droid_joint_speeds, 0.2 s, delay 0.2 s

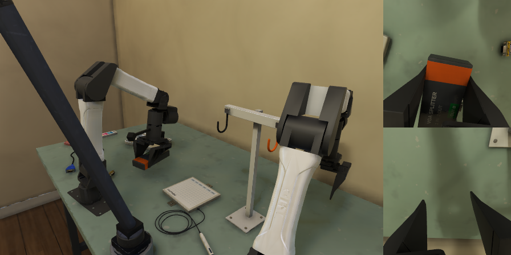R joints 1 27 73 82 91 0, 398 -297 117, -3 -2 -100, -2 100 -2, 75. L joints 6 6 113 72 89 11, 261 266 69, -19 0 -98, -8 100 1, 62. Camera -274 -411 506, 73 60 -33, 64 -77 0

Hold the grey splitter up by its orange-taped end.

[0.00, 0.00, 0.00, 0.00, 0.00, 0.00, 0.00, 0.00, 0.06, 0.12, -0.29, -0.22, 1.09, 0.31]
